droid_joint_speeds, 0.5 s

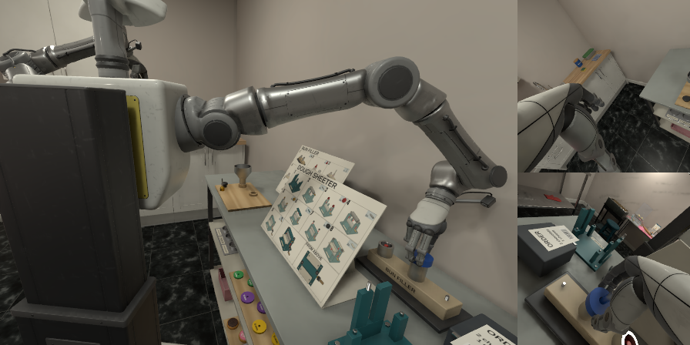R joints 20 111 -107 63 -24 80 -25, 65 -782 121, 0 0 -100, -60 80 0, 46, tips 13 19 134, 26 81 135, 7 81 135, -11 45 63. L joints 89 74 -46 120 84 -97 65, 592 248 522, 0 0 -100, -100 0 0, 104, tips 9 10 133, 25 -112 135, 7 -113 135, -11 -113 131. Torso joints 767. Base. Camera -494 -376 491, 96 6 -29, 7 -100 4

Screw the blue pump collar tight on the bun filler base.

[-0.40, -0.06, -0.27, 0.11, 1.61, 0.09, 0.91, 0.70, 0.000, -0.001, -0.001, 0.000, 0.000, 0.000, 0.000, 0.002, 0.000, 0.000, 0.000, 0.000, 0.00, 0.00, 0.00, 0.00, 0.00, 0.00, 0.00, 0.00, 0.000, 0.000, 0.000, 0.000, 0.000, 0.000, 0.000, 0.000, 0.000, 0.000, 0.000, 0.000, 0.000, 0.000, 0.000, 0.000]
